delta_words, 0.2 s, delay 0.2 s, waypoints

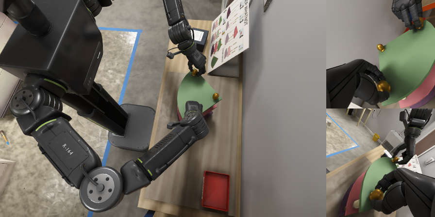R 52 677 214, 1 100 -2, 11 2 99, 19, tips 14 21 104, 20 53 105, 5 52 105, -9 34 48, -18 34 44. L 89 677 418, -2 100 1, -82 -2 57, 20, tips 11 -23 104, 20 -55 104, 5 -56 105, -8 -35 48, -18 -34 44. Base. Camera 941, -8 94 34, 100 8 0

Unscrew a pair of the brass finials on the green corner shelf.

R tipaway 1 ccw 12 close 15t500502500i500499500m500499500r500500500l500500500 L right 5 tipnear 1 ccw 12 tipright 1 close 15t500497500i500501500m500501500r500500499l500500500 B500499500
